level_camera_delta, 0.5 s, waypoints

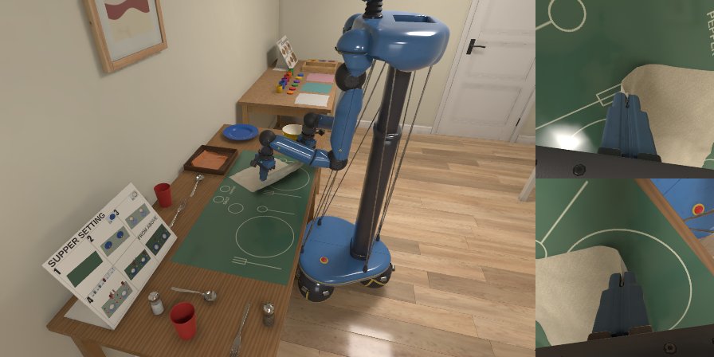R 184 851 1453, -11 99 10, 66 14 -73, 2. L -27 851 1259, -10 99 10, -67 -14 73, 2. Base. Camera 1719, 0 56 83, 100 1 0

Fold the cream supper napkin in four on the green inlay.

R484488516499500498503 L482488517499500499498 B500500500
